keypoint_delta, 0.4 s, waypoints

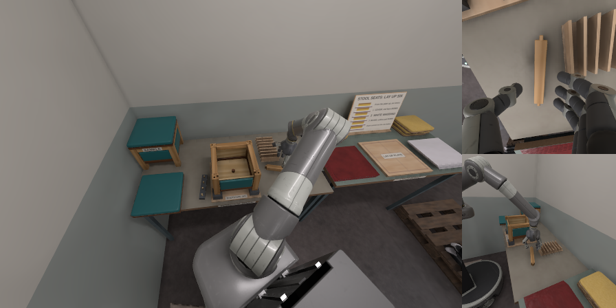R 355 850 686, -1 100 0, 17 0 99, 63, tips 0 -44 175, 30 42 177, 0 42 178, -30 42 178. Base. Head -32 49. Camera 970, 0 75 66, 100 0 0

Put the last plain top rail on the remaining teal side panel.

R501533501503500496501499506t500499500i500500500m500500500r500499500 B500500500 E501500
